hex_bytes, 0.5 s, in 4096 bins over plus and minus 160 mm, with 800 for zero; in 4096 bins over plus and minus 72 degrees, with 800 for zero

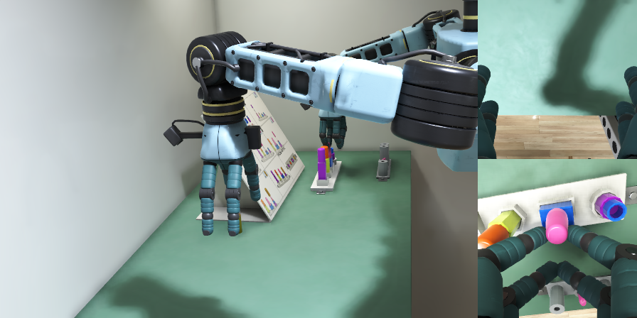R 229 492 1728, 0 100 0, 40 0 92, 13, tips 18 -14 130, 19 14 130, -19 6 128, -19 -6 128. L -36 333 867, 0 100 0, 25 0 97, 112, tips 19 66 131, 19 -66 131, -19 -66 131, -19 66 131. Base. Camera 582, -2 29 96, 100 8 0

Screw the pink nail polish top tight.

8027DF7FF7FE7FF8E3FFF800800800800800800800800800800800800800800800800800800000800800800800800800800800800800800800800800800
